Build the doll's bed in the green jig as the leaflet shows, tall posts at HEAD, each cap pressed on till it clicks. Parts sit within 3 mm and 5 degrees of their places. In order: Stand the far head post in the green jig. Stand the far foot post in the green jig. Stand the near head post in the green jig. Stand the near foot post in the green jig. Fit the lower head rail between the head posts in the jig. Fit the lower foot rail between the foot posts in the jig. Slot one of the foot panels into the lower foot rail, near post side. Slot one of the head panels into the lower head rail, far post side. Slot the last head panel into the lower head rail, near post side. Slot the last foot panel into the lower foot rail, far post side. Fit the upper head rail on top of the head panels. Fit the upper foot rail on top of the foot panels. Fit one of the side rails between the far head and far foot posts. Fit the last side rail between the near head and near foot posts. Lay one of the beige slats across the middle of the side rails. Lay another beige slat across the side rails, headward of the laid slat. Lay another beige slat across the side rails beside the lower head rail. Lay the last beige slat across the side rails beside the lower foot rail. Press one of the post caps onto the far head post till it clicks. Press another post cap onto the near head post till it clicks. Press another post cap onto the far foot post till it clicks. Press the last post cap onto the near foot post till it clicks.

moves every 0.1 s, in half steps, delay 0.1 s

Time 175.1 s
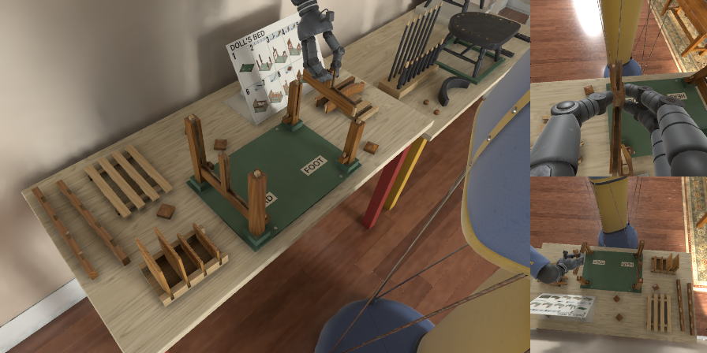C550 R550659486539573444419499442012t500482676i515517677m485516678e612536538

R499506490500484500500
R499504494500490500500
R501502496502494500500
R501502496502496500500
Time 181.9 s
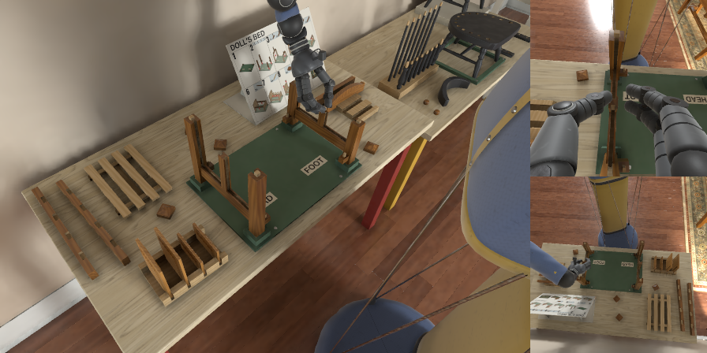C550 R548684482543575449426497433020t500478676i515521677m485521677e594544533

R439450417502500502500t500505499i500497499m500497499e460486485
R436460414502500502500t500497501i500501501m500502501e450498484
R434468412502502502500e445502481
R434472412501502504500t500497501e443500479
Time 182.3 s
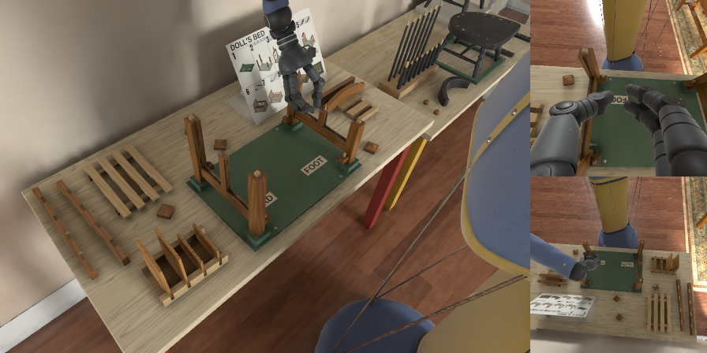C550 R536673466541577452426497433016t500481676i515519677m485519677e587540531

R436476412501500504500
R436478410503500504500
R434482410503502504500
R432484410505502505500e437508466
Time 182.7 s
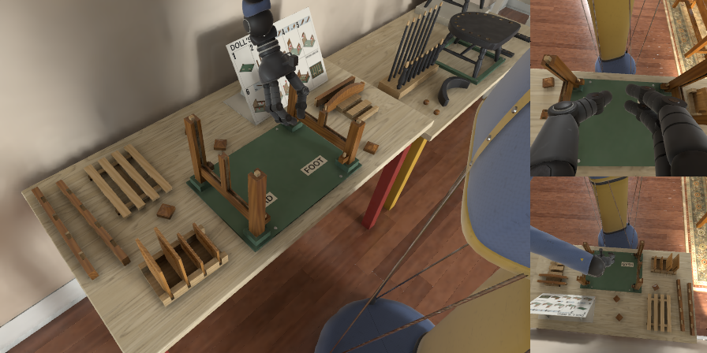C550 R522669447540579453426497433021t500478677i515521678m485521678e573541525

R432488410505502507500e435506464
R432490410507502509500e432504461
R432494412510502511500
R432496410510502513500
